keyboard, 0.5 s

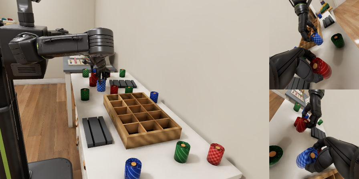R -168 364 1022, 0 100 0, 25 0 97, 46, tips 13 9 104, 20 68 105, 5 66 105, -8 33 50, -18 33 45. L -239 368 1168, 0 100 -1, -74 1 68, 46, tips 13 -9 105, 20 -68 106, 5 -67 105, -8 -34 50, -18 -33 45. Base. Camera 488, 3 36 93, 100 -9 0

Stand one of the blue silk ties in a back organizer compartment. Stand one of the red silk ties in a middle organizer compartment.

R> d90 r13 s69 e2 x15 ring 0 0 -1 little 0 1 -1 L> d72 r17 s75 q5 x15 ring 0 0 -1 little 0 -1 -1
